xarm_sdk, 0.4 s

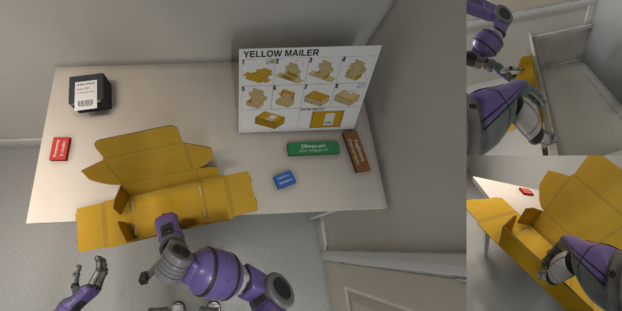R 417 -11 860, -4 -2 -100, 91 41 -5, 0, tips 16 42 124, 21 55 125, 5 52 124, -12 49 122. L 320 252 783, 90 21 -38, -28 95 -12, 60, tips 15 -9 124, 21 -84 126, 4 -85 125, -13 -85 122. Base. Camera 369 -189 1721, 32 -1 -95, 0 -100 1
right.set_servo_cartesian([417.3, -11.1, 860.3, -177.4, -0.2, 113.9])
right.set_gripper_position(0)
right.move_thumb(16.5, 41.6, 124.0)
right.move_index(21.1, 54.6, 125.0)
right.move_middle(4.7, 52.1, 124.3)
right.move_ring(-11.9, 48.8, 121.6)
left.set_servo_cartesian([319.9, 251.6, 782.7, -162.2, 66.3, -147.3])
left.set_gripper_position(534)
left.move_thumb(14.8, -9.2, 124.1)
left.move_index(21.0, -84.4, 125.6)
left.move_middle(3.8, -84.6, 125.1)
left.move_ring(-12.6, -85.0, 121.7)
base.move(0.0, 0.0, 0.0)

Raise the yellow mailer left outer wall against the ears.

right.set_servo_cartesian([417.7, -11.6, 860.2, -177.3, -0.2, 113.8])
right.move_thumb(19.5, 72.9, 107.5)
right.move_index(19.1, 35.6, 115.6)
right.move_middle(5.0, 44.9, 120.7)
right.move_ring(-11.1, 44.2, 119.6)
left.set_servo_cartesian([320.6, 265.3, 757.2, -171.9, 81.6, -153.2])
left.set_gripper_position(538)
left.move_thumb(14.9, -9.0, 124.1)
left.move_index(21.0, -84.7, 125.5)
left.move_middle(3.8, -84.8, 125.1)
left.move_ring(-12.5, -85.3, 121.6)
base.move(-0.1, -0.1, 0.0)
